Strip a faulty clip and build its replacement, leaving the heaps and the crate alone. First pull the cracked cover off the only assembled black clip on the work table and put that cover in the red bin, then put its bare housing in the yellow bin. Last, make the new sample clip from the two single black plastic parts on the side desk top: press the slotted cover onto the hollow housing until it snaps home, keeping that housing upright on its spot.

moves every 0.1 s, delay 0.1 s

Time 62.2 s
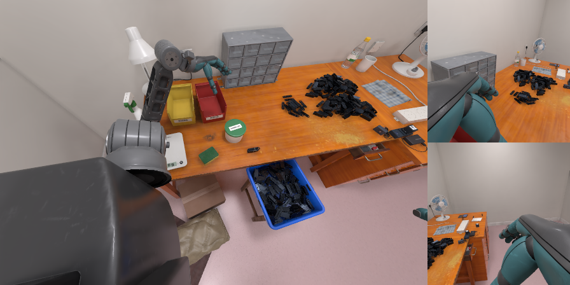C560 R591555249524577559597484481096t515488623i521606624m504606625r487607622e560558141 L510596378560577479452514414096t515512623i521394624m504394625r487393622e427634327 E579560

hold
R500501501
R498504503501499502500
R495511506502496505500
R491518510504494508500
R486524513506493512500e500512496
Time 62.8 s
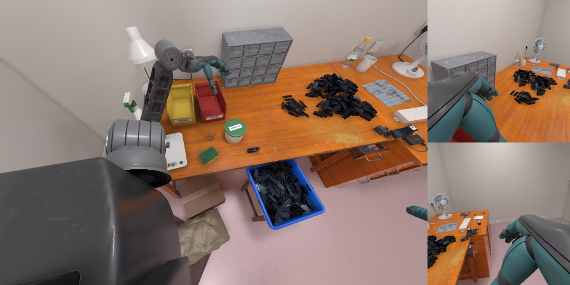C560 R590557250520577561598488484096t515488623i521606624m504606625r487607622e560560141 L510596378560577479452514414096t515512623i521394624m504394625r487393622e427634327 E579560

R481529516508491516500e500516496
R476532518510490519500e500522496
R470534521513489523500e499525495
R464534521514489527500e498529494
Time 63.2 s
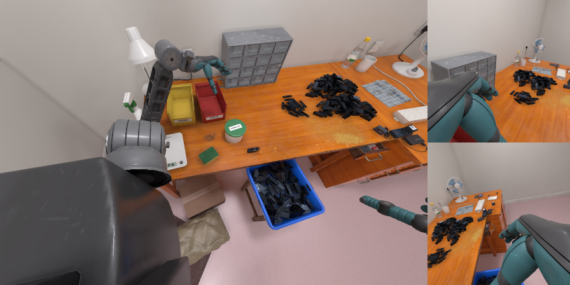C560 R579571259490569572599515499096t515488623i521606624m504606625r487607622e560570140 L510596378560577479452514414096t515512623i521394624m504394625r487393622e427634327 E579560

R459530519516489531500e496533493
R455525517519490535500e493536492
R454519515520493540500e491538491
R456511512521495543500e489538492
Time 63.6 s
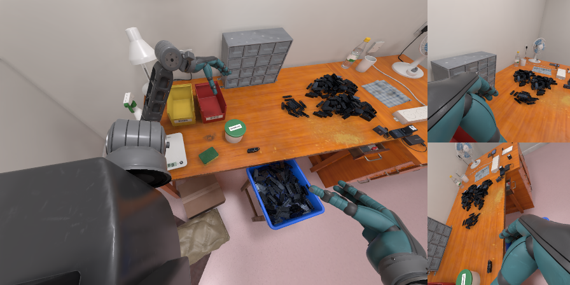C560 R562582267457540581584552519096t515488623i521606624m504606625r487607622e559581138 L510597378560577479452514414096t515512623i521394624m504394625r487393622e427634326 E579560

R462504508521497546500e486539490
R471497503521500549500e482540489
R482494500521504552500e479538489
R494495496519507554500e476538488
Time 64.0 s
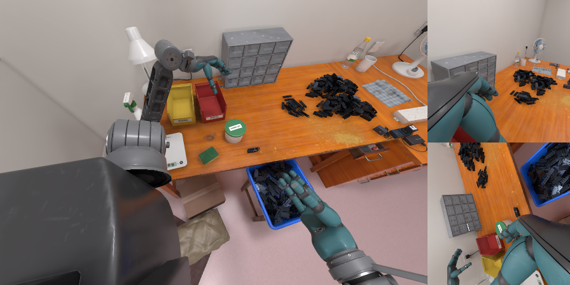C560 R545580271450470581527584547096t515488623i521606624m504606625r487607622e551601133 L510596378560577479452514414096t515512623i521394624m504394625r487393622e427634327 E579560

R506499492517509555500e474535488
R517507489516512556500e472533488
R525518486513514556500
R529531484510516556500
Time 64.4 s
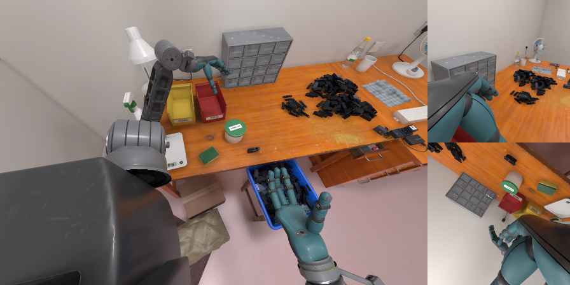C560 R551580267507430571470567568096t515488623i521606624m504606625r487607622e539615127 L510596378560577479452514414096t515512623i521394624m504394625r487393622e427634327 E579560

R528542481507517555500
R524554479504517552500e467520488
R517562477502518550500e465520489
R508568476500518547500e468516490
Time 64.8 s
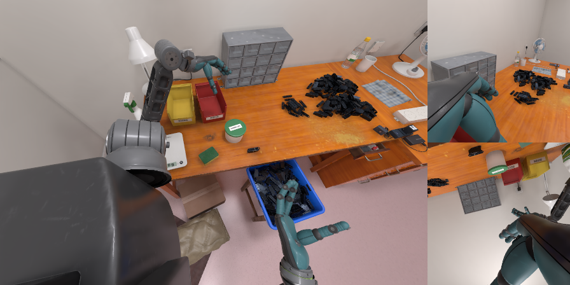C560 R565601257573458555452525584096t515488623i521606624m504606625r487607622e525624122 L510596378560577479452514414096t515512623i521394624m504394625r487393622e427634327 E579560

R499569476498516544500e471512490
R491567475496515540500e473509490
R484563475494514536500e476506491
R479557477494512532500e479504493
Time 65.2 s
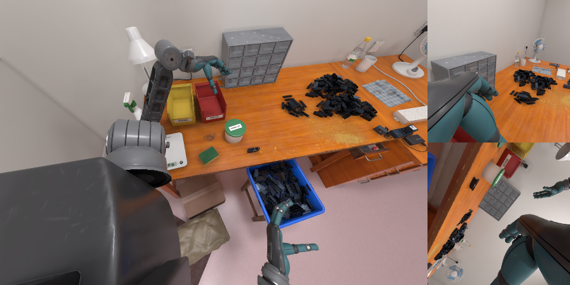C560 R565629247593508536463503593096t515488623i521606624m504606625r487607622e515628119 L510596378560577479452514414096t515512623i521394624m504394625r487393622e427634327 E579560

R477549479494510528500e481503494
R477540482494508523500e484502495
R479531485495507519500e488501496
R483522488496505514500e491501497
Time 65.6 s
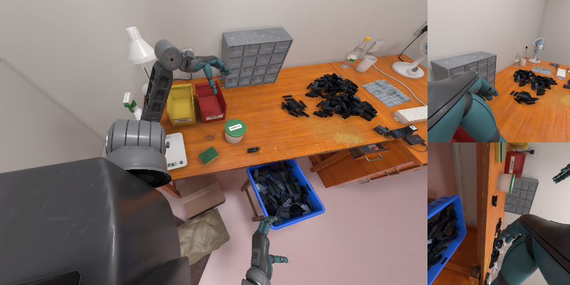C560 R555652237585549520478498598096t515488623i521606624m504606625r487607622e507629116 L510596378560577479452514414096t515512623i521394624m504394625r487393622e427634327 E579560

R488514492497503509500
R494507496498502505500
hold
R501500501500500500500
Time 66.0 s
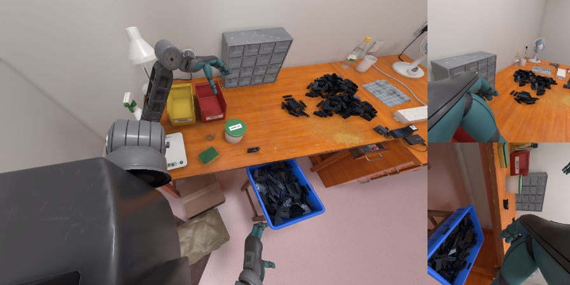C560 R549660233577562512484500599096t515488623i521606624m504606625r487607622e504630115 L510596378560577479452514414096t515512623i521394624m504394625r487393622e427634327 E579560

hold
R500500500
hold
L503500499500501500500
L508499496501503499500
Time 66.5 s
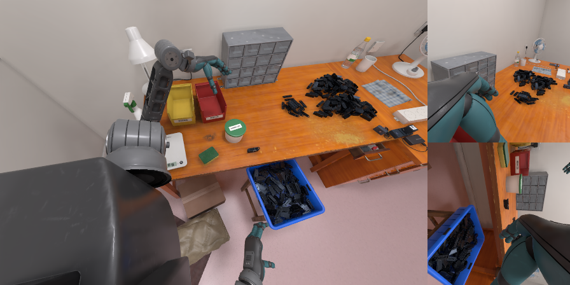C560 R549660233577562513484500599096t515488623i521606624m504606625r487607622e504630115 L510596378560577479452514414096t515512623i521394624m504394625r487393622e427633327 E579560

L514498493502506499500
L519497489503509499500
L525496485504511498500
L530495481505514497500
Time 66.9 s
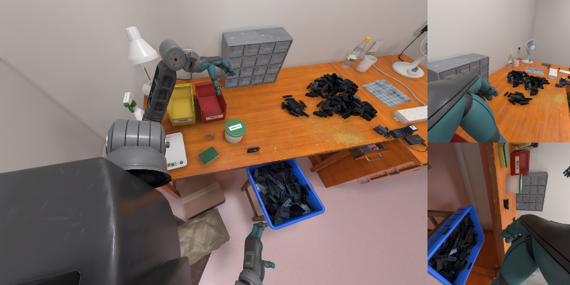C560 R549660233577562512484500599096t515488623i521606624m504606625r487607622e504630115 L517595374559577475443518420096t515512623i521394624m504394625r487393622e430633330 E579560

L533495477506516496500
L536495472507518496500
L538494467507519496500
L539493462507521495500
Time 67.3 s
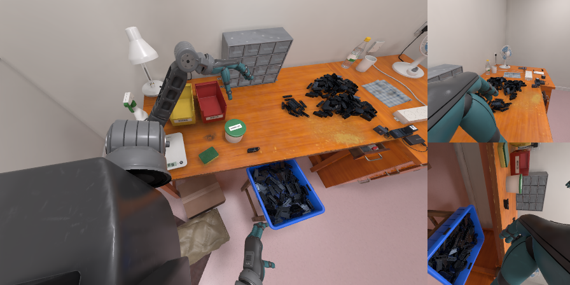C560 R549660233577562512484500599096t515488623i521606624m504606625r487607622e504630115 L532593362556577468426528438096t515512623i521394624m504394625r487393622e435631335 E579560

L539493458508522494500
L538495453508523493500
L535496449508524493500
L532497446509524493500
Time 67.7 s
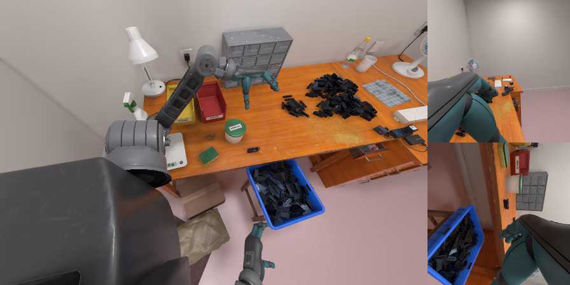C560 R549660233577562512484500599096t515488623i521606624m504606625r487607622e504630115 L548591343550577460414540470096t515512623i521394624m504394625r487393622e443629342 E579560

L529499444509524493500
L525502442508524493500e519489515
L520505442507524493500e517486516
L515508443506523494500e517486515
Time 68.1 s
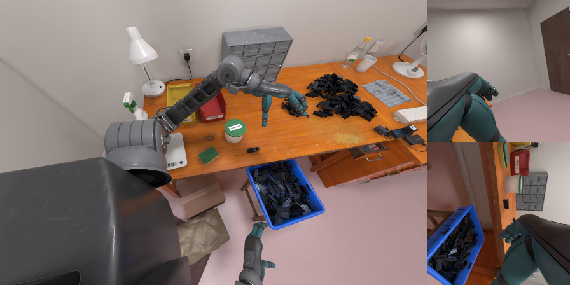C560 R549660233577562512484500599096t515488623i521606624m504606625r487607622e504630115 L559591321543578455413549503096t515512623i521394624m504394625r487393622e450625347 E579560

L510511445505522494500e516485514
L506515447505521494500e514484513
L503519452505519495500e513484513
L499522457504517496500e512483512
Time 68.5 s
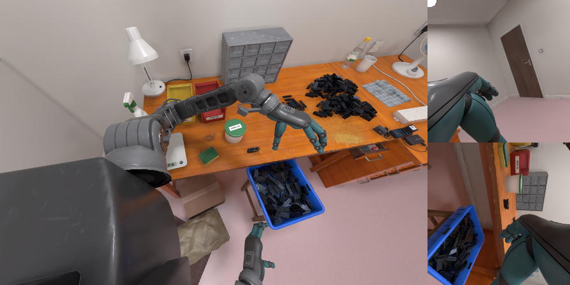C560 R549660233577562512484500599096t515488623i521606624m504606625r487607622e504630115 L564597295532580449426554539096t515512623i521394624m504394625r487393622e459617355 E579560

L496524462503515497500e510482511
L494526467503513498500e508481511
L493529472503511499500e507481511
L492530478502510499500e506482509
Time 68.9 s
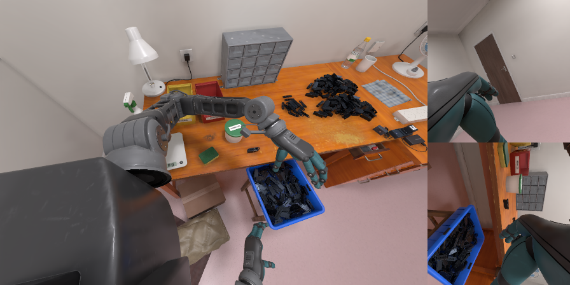C560 R549660233577562512484500599096t515488623i521606624m504606625r487607622e504630115 L562608279524582448438554557096t515512623i521394624m504394625r487393622e462609360 E579560

L491530483502508500500e504482509
L490530488502506501500e502482508
L490529493503504501500e501484507
L491528496503503501500e501485506
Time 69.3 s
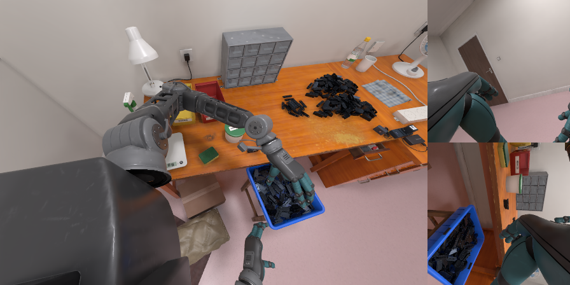C560 R549660233577562513484500599096t515488623i521606624m504606625r487607622e504630115 L558621272518584448444552565096t515512623i521394624m504394625r487393622e463601364 E579560

L491527499502502501500e499485506
L491525501502501501500e498486505
R500500500 L491523503502500501500e497488504
L492520504502500501500e497489504
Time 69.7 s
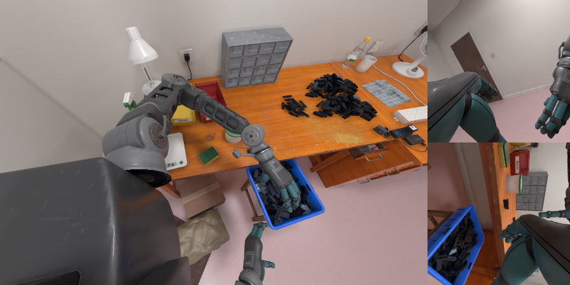C560 R549660233577562513484500599096t515488623i521606624m504606625r487607622e504630115 L554633272516586451445549568096t515512623i521394624m504394625r487393622e463595366 E579560

L493517505502500501500e498491503
L494514505502499501500e498493502
L495512504502499501500e498494502
L496509503e499495501
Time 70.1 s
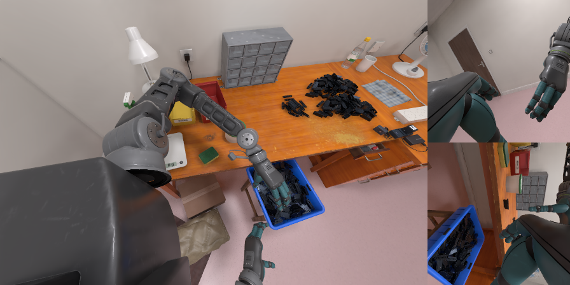C560 R549660233577562513484500599096t515488623i521606624m504606625r487607622e504630115 L551640274515587454444546569096t515512623i521394624m504394625r487393622e462592367 E579560

L498506502
hold
hold
hold
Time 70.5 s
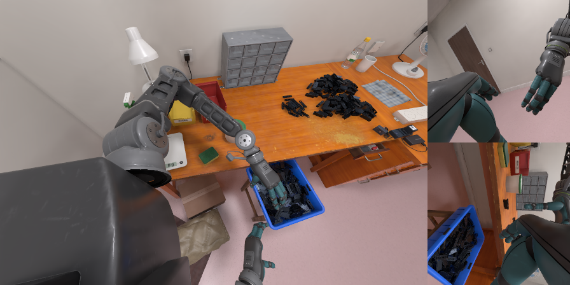C560 R549660233577562513484500599096t515488623i521606624m504606625r487607622e504630115 L550642275515588454444545569096t515512623i521394624m504394625r487393622e461592367 E579560

Rm500499500
Ri498500500m500485500r500492501
Ri496500500m500453485r500462496
Ri495500500m501445465r502437471
Rm502460454r502448450
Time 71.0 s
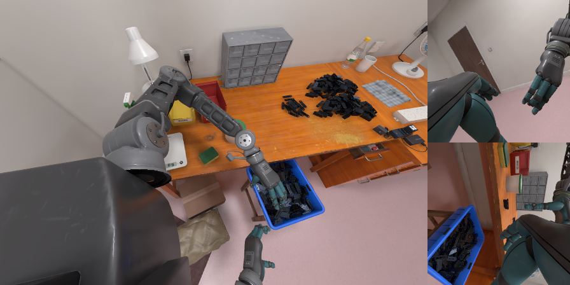C560 R549660233577562513484500599080t515488623i517606624m504560609r487564615e504630115 L550642275515588454444545569096t515512623i521394624m504394625r487393622e461592367 E579560

Ri498500500m502484465r503474455
Rr501496474
hold
Rr500501496
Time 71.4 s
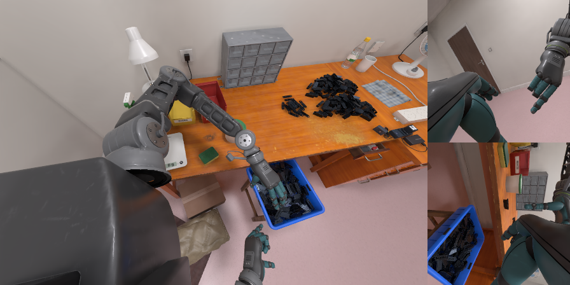C560 R549660233577562513484500599072t515488623i515605624m506544575r490540568e504630115 L550642275515588454444545569096t515512623i521394624m504394625r487393622e461592367 E579560

Lt505497501i500497499m500499500
Lt534476501i501487494m500492499r500497499
Lt557446489i503478488m500478495r499488496
Lt552421468i505469477m500465486r497476488
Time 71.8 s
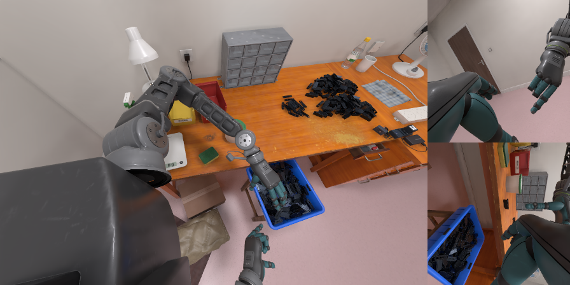C560 R549660233577562513484500599072t515488623i515606624m506544574r490540567e504630115 L550642275515588454444545569091t551489624i522382619m504383624r487388620e461592367 E579560

Lt513413454i504475480m500469484r496473484
Lt484436462m500481487
L500500501i501494494m501490491r498490492
Lt489492497i499502502m500496496r499496496
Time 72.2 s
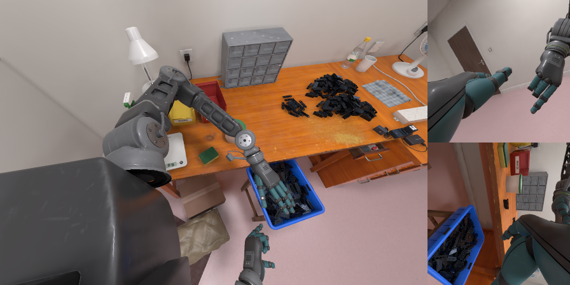C560 R549660233577562513484500599072t515488623i515606624m506544574r490540567e504630115 L550642275515588454444545569032t566403578i526359601m504352608r483362605e461592367 E579560

Lt497505505i494523518m500519512r500507505
Lt494520512i491556528m499568518r502545518
Lt484533511i493578520m501598486r505587499
Lt472542501i498568505m502578458r506584461
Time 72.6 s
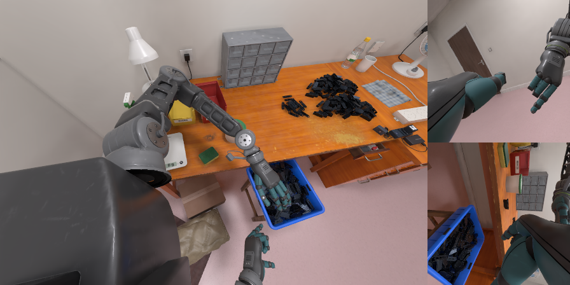C560 R549660233577562513484500599072t515488623i515606624m506544574r490540567e504630115 L550642275515588455444545569000t554412586i518398625m503399625r484391619e461591367 E579560

Lt472537495i500539496m502535457r505548447
Lt480524493i501513497m501507480
Lt490512497i500503499m501502493
Lt497502498i500502500m500501495r500501497
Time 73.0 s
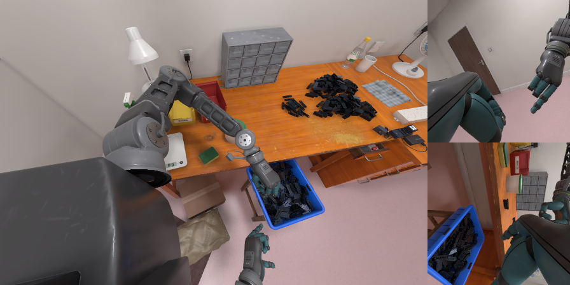C560 R549660233577562513484500599072t515488623i515606624m506544574r490540567e504630115 L550642275515588454444545569000t523454582i517451625m506456578r490459568e461592367 E579560

Lt498502498 E494500
Lm500500498r500500499 E476501
Lt499501499 E448502
E416503
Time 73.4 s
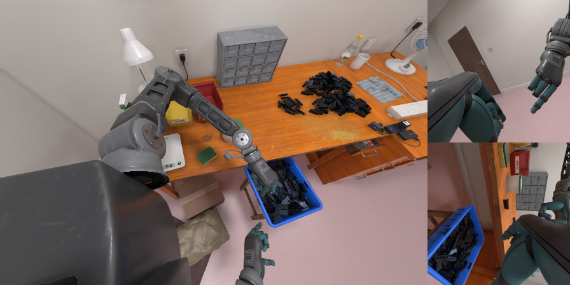C561 R549660238576562519476500597072t515488623i515606624m506544574r490540567e514630116 L546642279519588456438545564000t521456580i517452625m506457574r490460566e450591363 E574560

E387504
E364504
E348505
E340505
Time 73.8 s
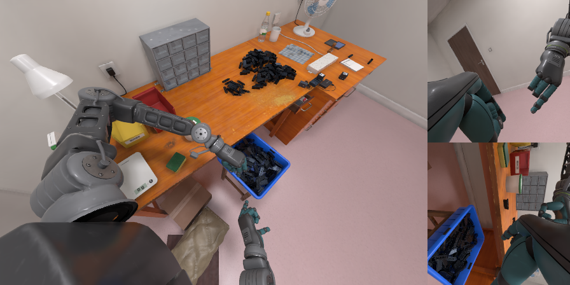C562 R539659261555562555429500571072t515488623i515606624m506544574r490540567e572629139 L516642296539588472414545523000t521456580i517452625m506457574r490460566e391591318 E543561

E341505
E352505
E371504
E397504
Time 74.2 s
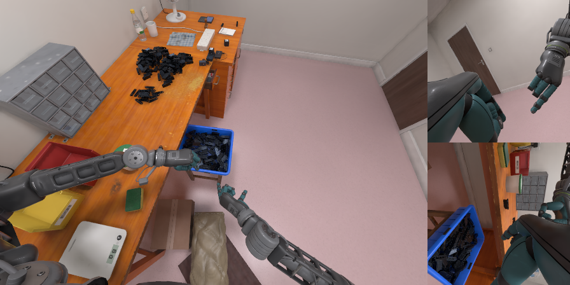C563 R514659279510562578401500513072t515488623i515606624m506544574r490540567e615629202 L475641292548588501418545466000t521456580i517452625m506457574r490460566e362591233 E506562

E429503
hold
hold
hold
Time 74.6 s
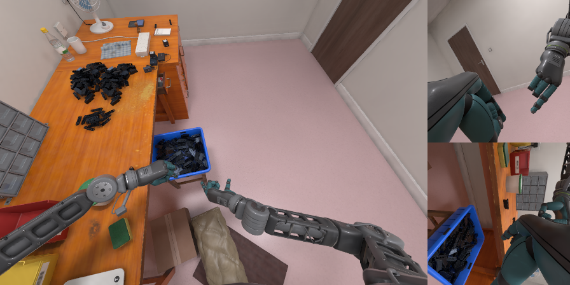C563 R503659281491562578401500489072t515488623i515606624m506544574r490540567e619629230 L462641284546588513428545447000t521456580i517452625m506457574r490460566e366591200 E492563

hold
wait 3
B500500501
B502500505
B504500511
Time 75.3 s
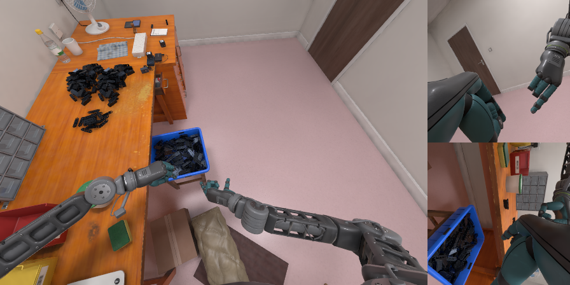C563 R503659281491562578401500488072t515488623i515606624m506544574r490540567e619629232 L461641284546588513428545447000t521456580i517452625m506457574r490460566e366591199 E491563

B507500518
B509500525
B511499531
L500500500 B514499537
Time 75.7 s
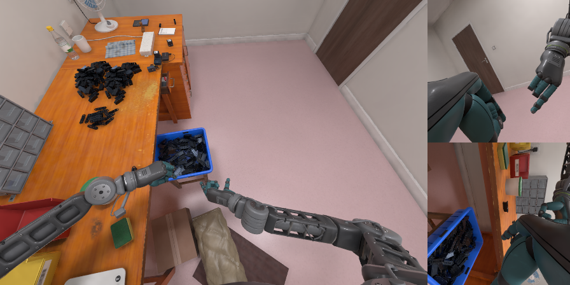C563 R503659281491562578401500488072t515488623i515606624m506544574r490540567e619629233 L461641284546588513428545447000t521456580i517452625m506457574r490460566e366591198 E491563

B517499544
B520498550
B522497555
B525495559
